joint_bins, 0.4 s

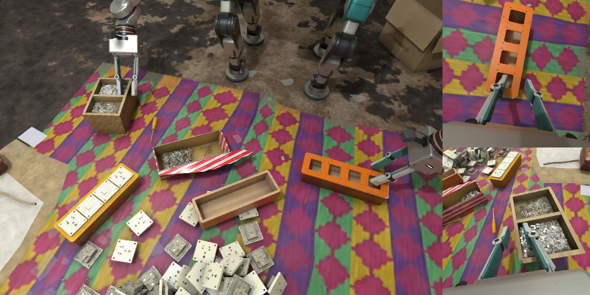R joints 32 17 12 45 128 -39 66, 442 -469 99, 68 20 -71, 28 -96 1, 34. L joints 67 26 -53 26 113 -49 64, 484 376 63, 0 -39 -92, -100 3 -1, 46. Torso joints 10. Camera 1033 85 772, -55 -20 -81, -33 95 -1

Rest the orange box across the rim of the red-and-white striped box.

101 137 118 173 119 146 154 61 120 151 119 172 118 132 158 81 128
